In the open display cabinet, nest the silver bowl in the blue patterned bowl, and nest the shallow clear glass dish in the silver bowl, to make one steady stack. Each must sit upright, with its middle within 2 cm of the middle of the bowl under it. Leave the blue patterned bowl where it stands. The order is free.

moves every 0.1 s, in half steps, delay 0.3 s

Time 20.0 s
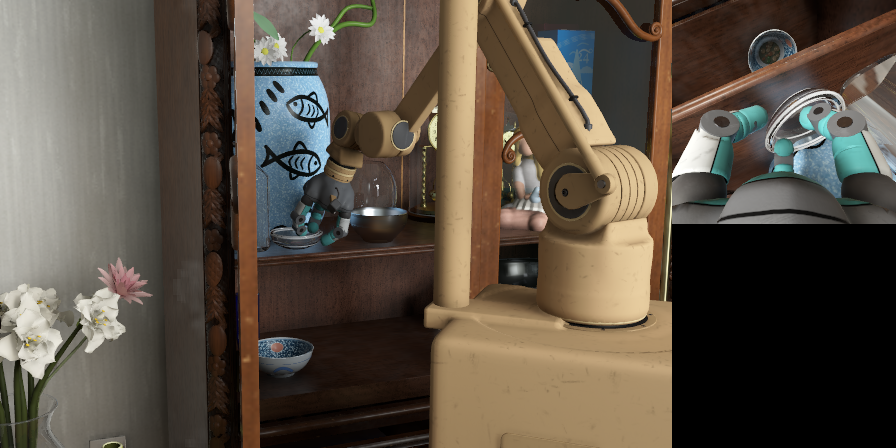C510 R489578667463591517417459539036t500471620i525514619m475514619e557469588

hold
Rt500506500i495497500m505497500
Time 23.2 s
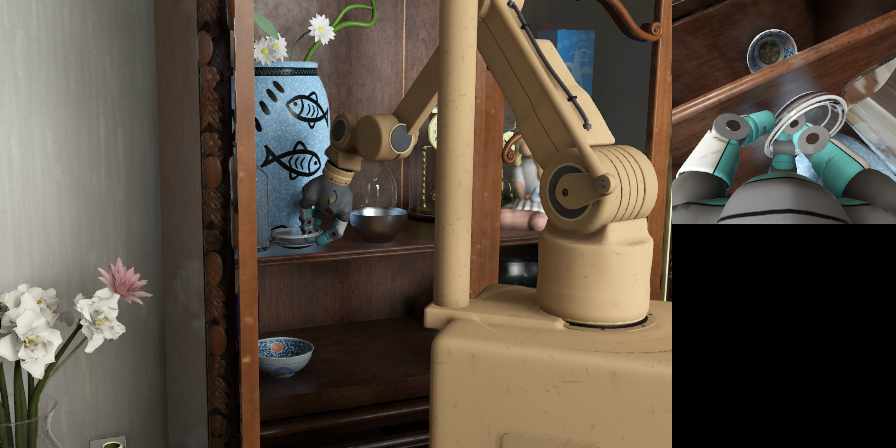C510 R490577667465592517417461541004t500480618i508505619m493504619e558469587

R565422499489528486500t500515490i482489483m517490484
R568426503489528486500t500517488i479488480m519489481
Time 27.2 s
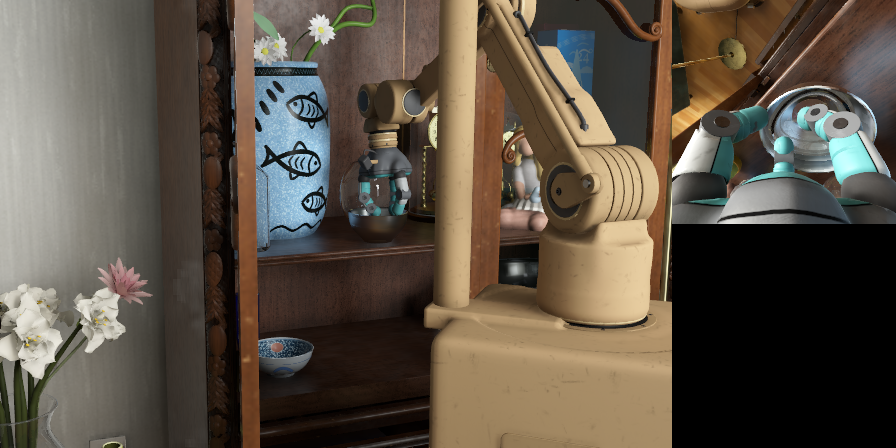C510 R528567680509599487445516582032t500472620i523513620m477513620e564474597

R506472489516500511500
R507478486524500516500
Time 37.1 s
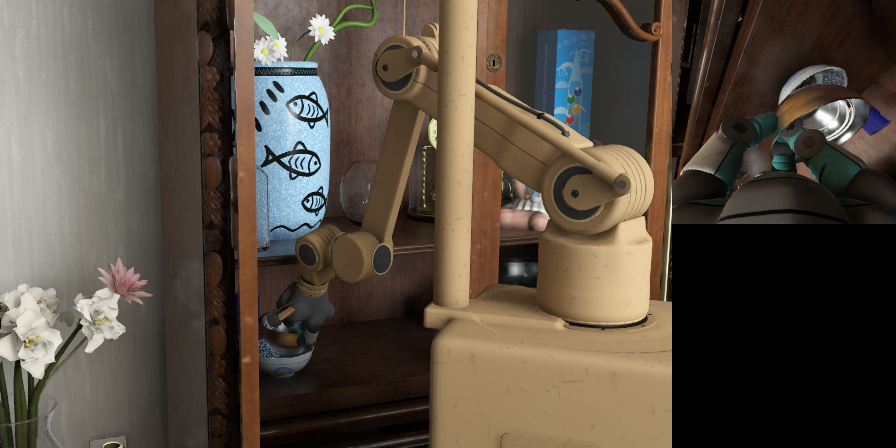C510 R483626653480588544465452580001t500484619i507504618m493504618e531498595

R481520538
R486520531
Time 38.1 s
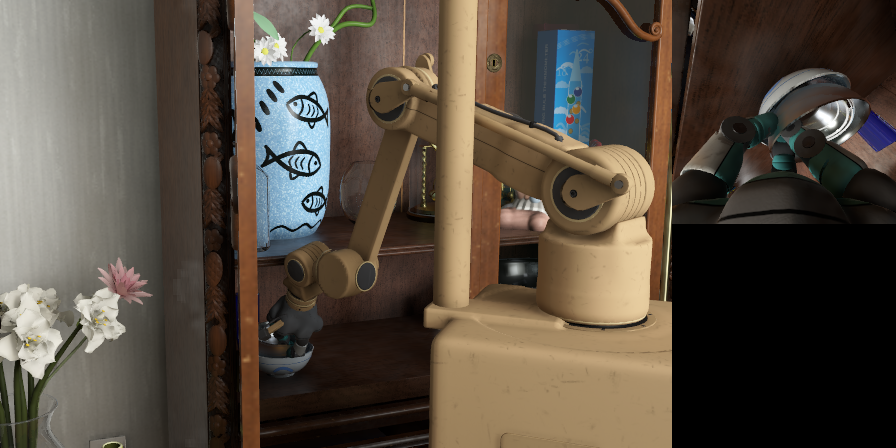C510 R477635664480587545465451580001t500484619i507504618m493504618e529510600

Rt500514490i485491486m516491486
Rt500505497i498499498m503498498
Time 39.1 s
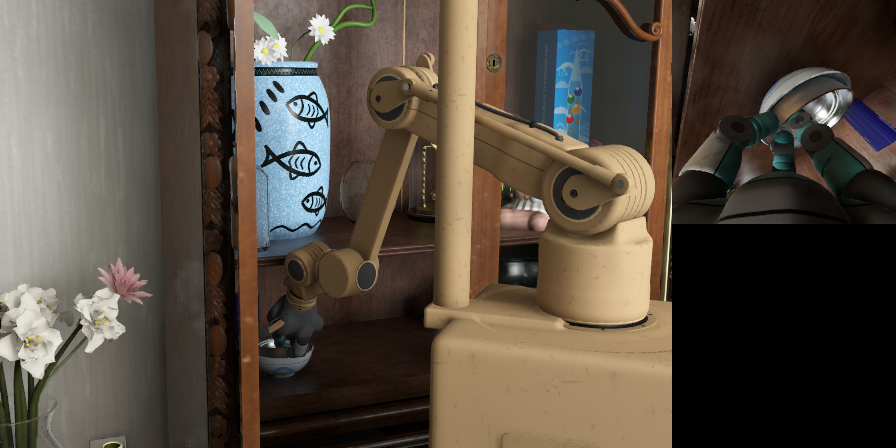C510 R477635663480587545465451580015t500483619i515509623m483510623e529510600

R513462475498500498500t500494501i506504498m496502498
R524458458493500497500t500495500i508504499m494504499
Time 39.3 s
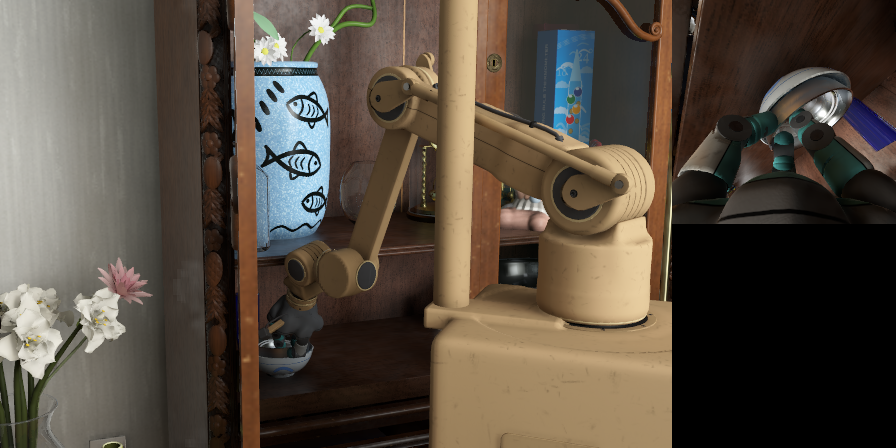C510 R477634663480587545465451580017t500479619i515509622m483510622e529509600

R534456446491500498500t500493499i510506499m491505499
R537458441491500496500t500493499
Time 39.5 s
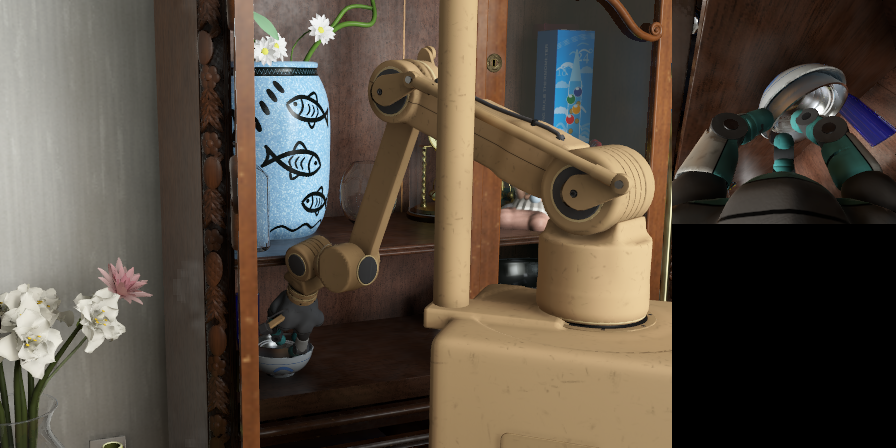C510 R479630661481587545465451580023t500476620i518510620m482511620e530505598

R532466447493500495500m494503500
R524476458493500497500i503502501
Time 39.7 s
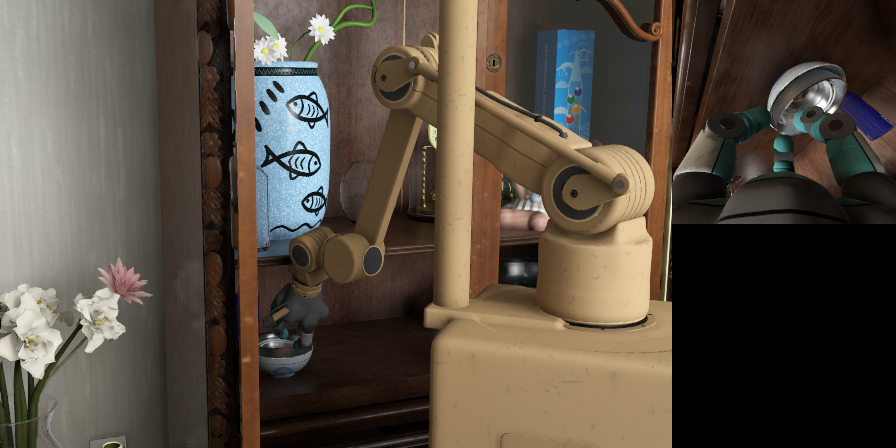C510 R482626656481589542465454582031t500472620i522513619m478513620e531499596

R512486479t500499500
hold
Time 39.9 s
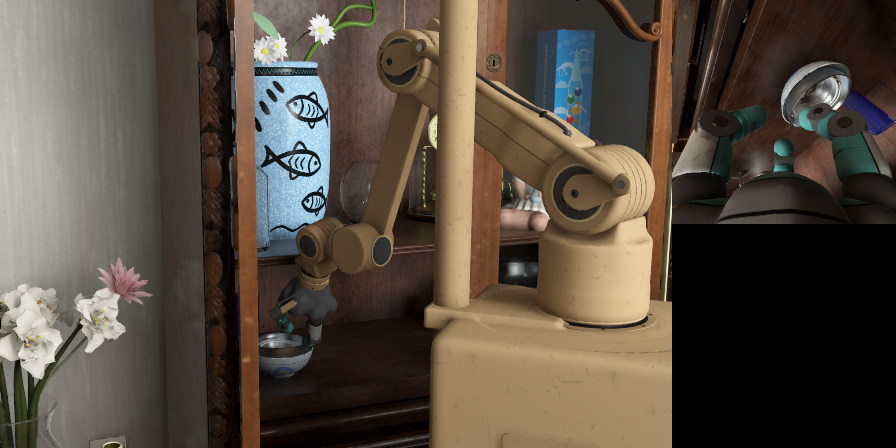C510 R486622650483590540464457583040t500468619i526515619m474515619e533493593

R500500500
hold
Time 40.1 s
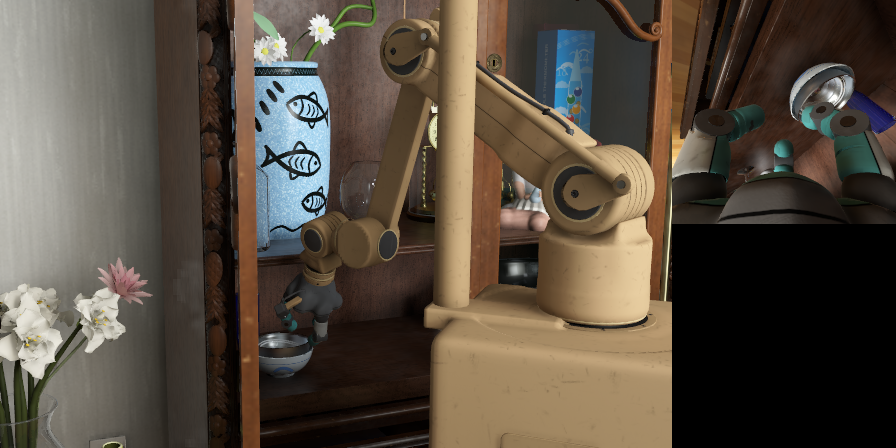C510 R488620647483591538464458584043t500467619i527516620m473516620e534491592

hold
hold
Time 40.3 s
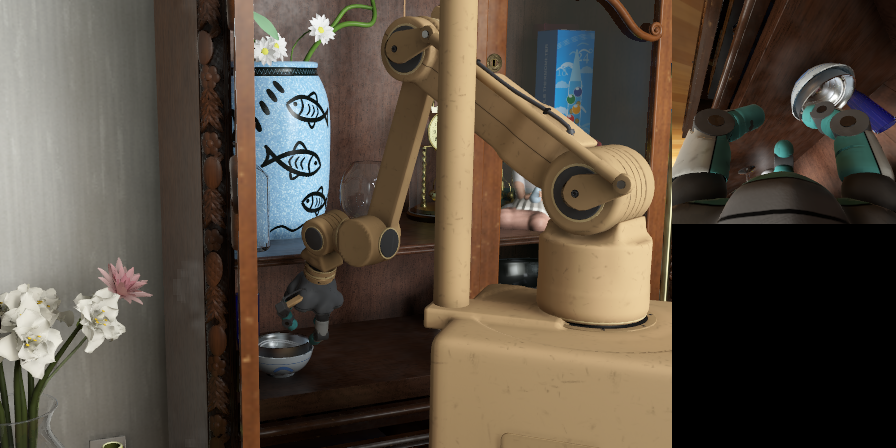C510 R487620647483591538464459584043t500467619i528516620m472516620e534491592

hold
R500500500
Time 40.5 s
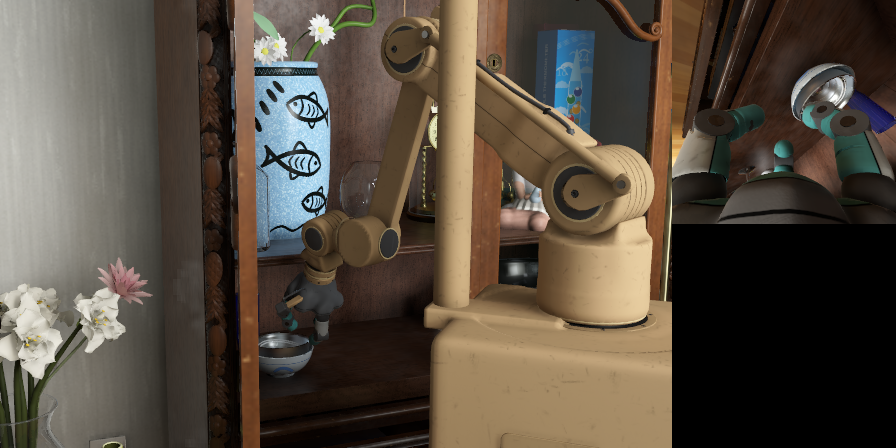C510 R488620647483591538464459584043t500467619i528516620m472516620e534491592

hold
hold
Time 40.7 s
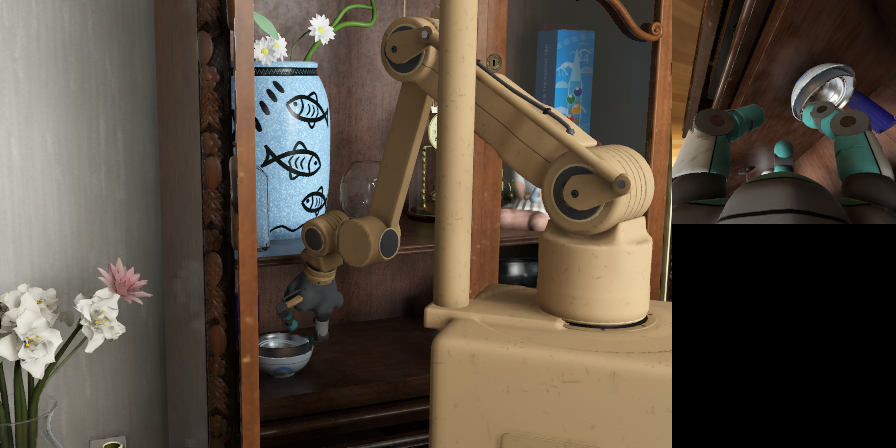C510 R487621647483591538464459584043t500467619i528516620m472516620e534491592

hold
hold
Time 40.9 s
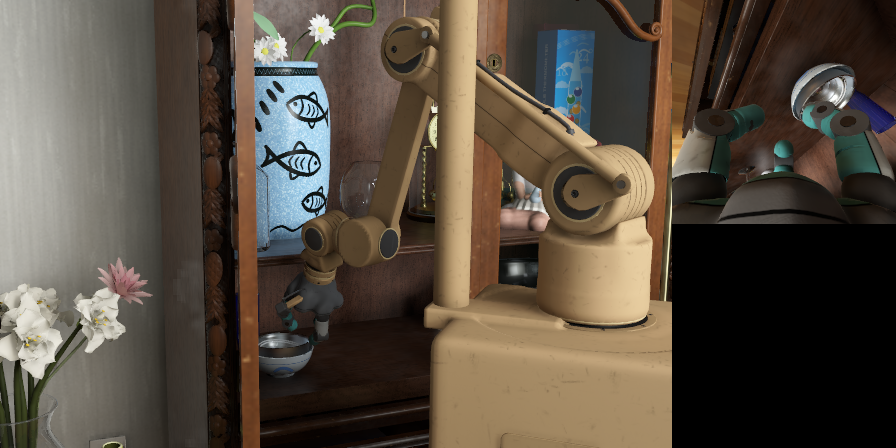C510 R487621647483591538464459584043t500467619i528516620m472516620e534491592

done
